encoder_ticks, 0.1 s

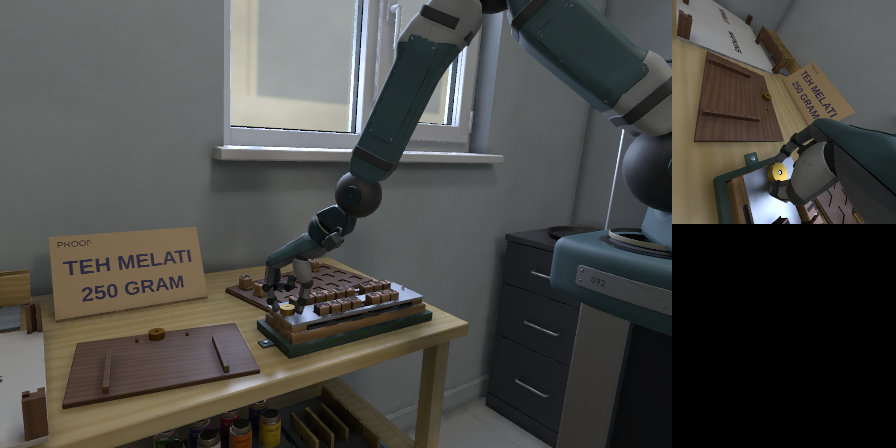R joints 56 39 118 -15 0, 369 -429 66, 0 0 -100, 56 -83 0, 13, tips 10 27 124, 21 66 125, 7 44 71. Torso joints 626. Base. Camera 724 213 365, -56 -80 -20, -82 56 5
2683,2497,3392,1881,2049,13,10,27,124,21,66,125,7,44,71,626,0,0,2048

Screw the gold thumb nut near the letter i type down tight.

2684,2497,3392,1881,2049,14,4,27,124,26,67,125,7,44,71,626,0,0,2048
